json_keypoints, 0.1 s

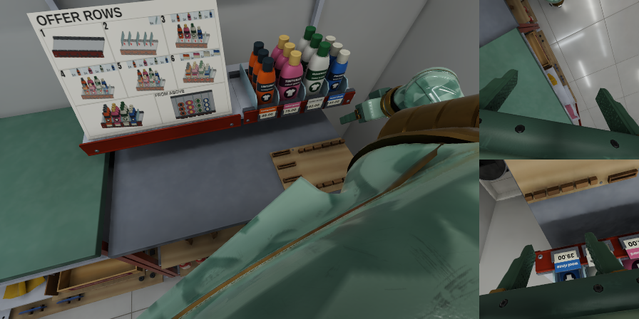R 201 -591 1008, 48 -23 -85, 44 90 0, 70. L 324 379 1350, 1 1 -100, -43 90 0, 110. Base. Head -41 56. Camera 91 -46 1456, 42 -36 -83, -66 -75 0
{"right": {"points": [144.3, -563.6, 1110.2, 181.7, -631.7, 1008.2, 221.3, -550.9, 1008.5]}, "left": {"points": [323.5, 378.3, 1469.9, 296.3, 437.6, 1350.1, 352.3, 320.3, 1349.8]}, "base": [0.0, 0.0, 0.000], "head": [-0.717, 0.986]}

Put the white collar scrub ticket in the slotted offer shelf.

{"done": true}
